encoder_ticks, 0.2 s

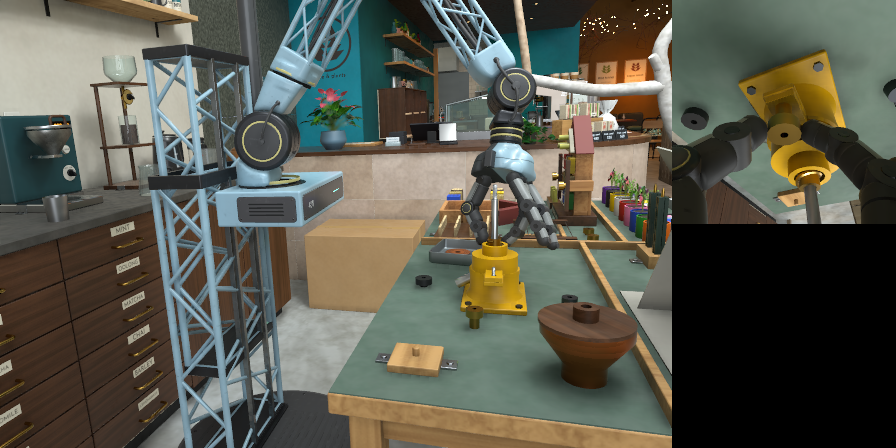R joints -10 26 -17 122 -16 38 35, 571 -124 106, -10 -29 -95, 89 -45 5, 26, tips 0 -26 176, 30 98 176, 0 24 178, -30 104 173. Torso joints 480. Camera 544 -1109 349, -28 94 -21, 96 27 -6
1933,2350,1850,3431,1864,2484,2442,26,0,-26,176,30,98,176,0,24,178,-30,104,173,480

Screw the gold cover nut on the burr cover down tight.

1954,2313,1883,3492,1760,2382,2268,34,0,-29,176,30,102,173,0,27,178,-30,106,171,480
